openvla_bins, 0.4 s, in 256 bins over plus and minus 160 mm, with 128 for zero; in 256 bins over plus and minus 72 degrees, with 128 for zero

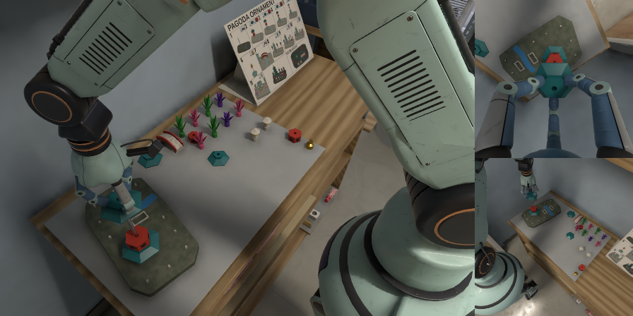R -225 75 610, -1 66 75, -29 72 -63, 36, tips 0 -25 147, 23 13 146, -23 13 146. Base. Camera 1516, 0 -66 -75

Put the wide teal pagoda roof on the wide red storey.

128 139 140 128 128 128 38 128 128 128 128 128 128 128 128 128 128 128 128
